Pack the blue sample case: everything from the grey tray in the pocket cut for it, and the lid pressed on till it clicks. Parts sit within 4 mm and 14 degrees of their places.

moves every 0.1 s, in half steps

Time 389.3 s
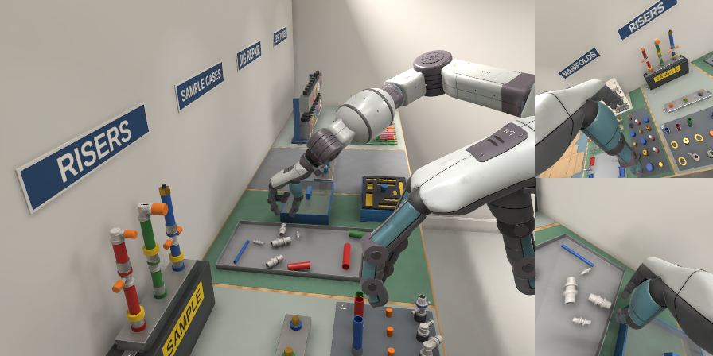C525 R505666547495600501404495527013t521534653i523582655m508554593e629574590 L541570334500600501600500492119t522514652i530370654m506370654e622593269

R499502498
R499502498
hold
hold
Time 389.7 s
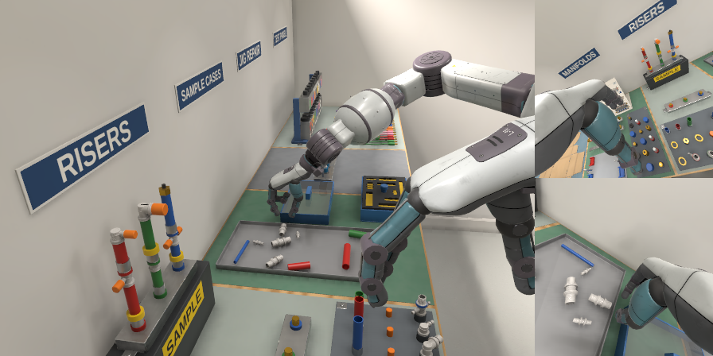C525 R505666547495600501404495527013t521534653i523582655m508554593e629574590 L541571334500600501600500492119t522514652i530370654m506370654e622593269

R495512484
R490524470
R492534472
R495534484500502500500
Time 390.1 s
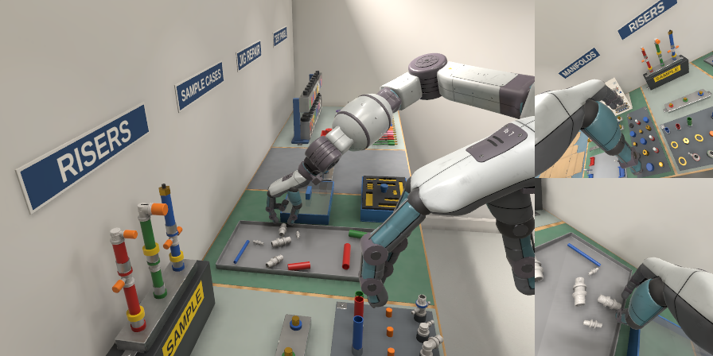C525 R503671542496600501404495527013t521534653i523582655m508554593e625575588 L541571334500600501600500492119t522514652i530370654m506370654e622593269

R497530492
R499522498e490502495
R500512500
hold
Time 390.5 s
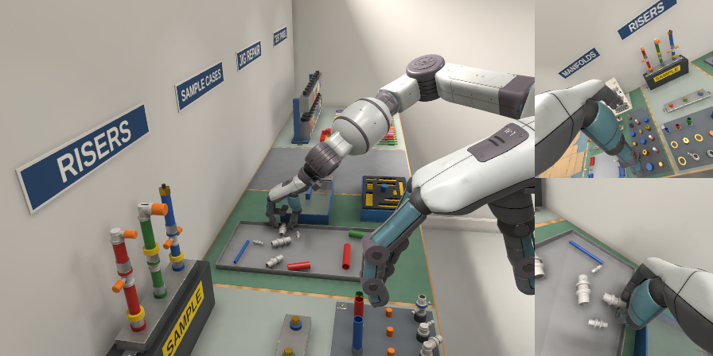C525 R503674542495600501404495528013t521535653i523582655m508554593e623576587 L541570334500600501600500492119t522514652i530370654m506370654e622594269

hold
R499508503
hold
R501504502
R501502502
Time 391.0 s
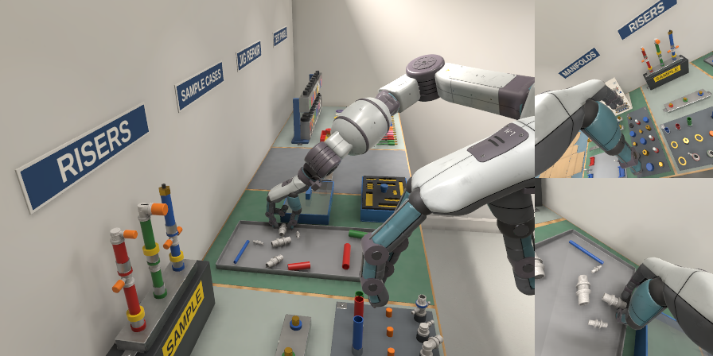C525 R503674542496600501404496528013t521535653i523582655m508554593e623576587 L541571334500600501600500492119t522514652i530370654m506370654e622594269

R501502502
Rt501499501
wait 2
Rt501502500i500499500
Rt500506500i500496500
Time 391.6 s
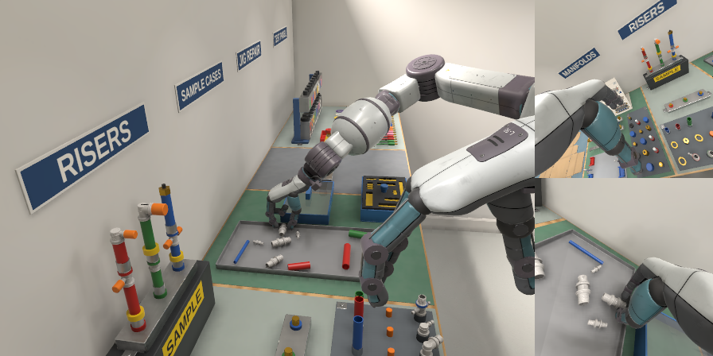C525 R503674542495600501404495528013t521535654i523582655m508554593e623576587 L541570334500600501600500492119t522514652i530370654m506370654e622594269

Ri500496500
Rt500506499i500495500
Rt500506499i501495500
Rt500505500i501495500
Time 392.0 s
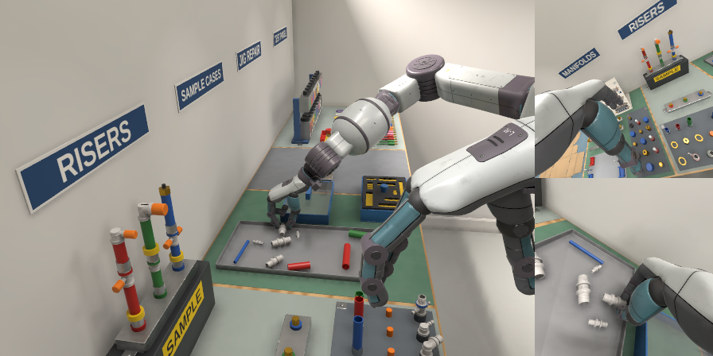C525 R503674542496600501404496528004t521541653i524576655m508554593e623576587 L541570334500600501600500492119t522514652i530370654m506370654e622594269

Rt500500499i500499500
Rt500504498i500495498m500500498
Rt501508497i501491497m500499496
Rt501511497i502489496
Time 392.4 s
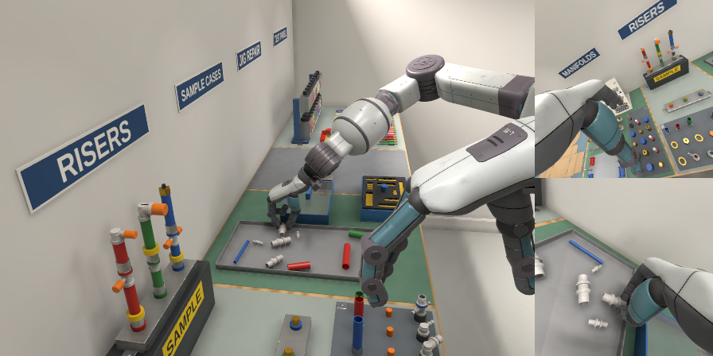C525 R503674542496600501404495528002t522542653i524574655m509554591e623576587 L541570334500600501600500492119t522514652i530370654m506370654e622594269

R500498500m500500496
R500478500m500500496
R500454500m500500496
R500428500502500499500m500500496
